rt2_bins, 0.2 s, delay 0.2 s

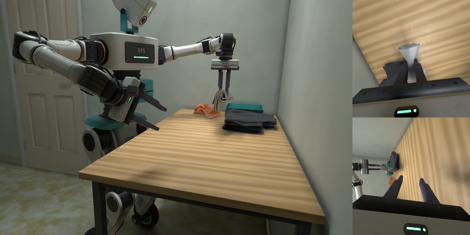R 499 -280 946, 10 86 -51, -6 -50 -86, 58. L 493 225 982, 0 -1 -100, -98 -21 0, 20. Base. Camera 997 -857 1120, -58 79 -22, 80 59 2

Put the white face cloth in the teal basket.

0 128 128 128 128 128 128 139 123 148 128 127 129 131 232 128 128 128
